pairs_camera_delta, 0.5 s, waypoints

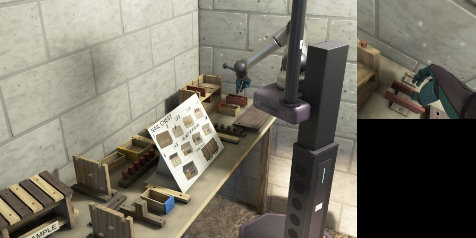R 364 -171 2288, -11 82 57, 51 -44 74, 19, tips 15 29 125, 24 64 126, 6 64 126, -10 40 66, -21 39 60. Base. Camera 930, -3 -90 -43

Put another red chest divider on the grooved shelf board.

position x=-1 y=+29 z=+19 rotation rx=-0.1 ry=+0.3 rz=+0.6 thumb thumb_x=+1 thumb_y=+0 thumb_z=+0 index index_x=+0 index_y=+0 index_z=+0 middle middle_x=+0 middle_y=+0 middle_z=+0 ring ring_x=+0 ring_y=+0 ring_z=+0 little little_x=+0 little_y=+0 little_z=+0 | base forward=+0 left=+0 turn_left=+0.0
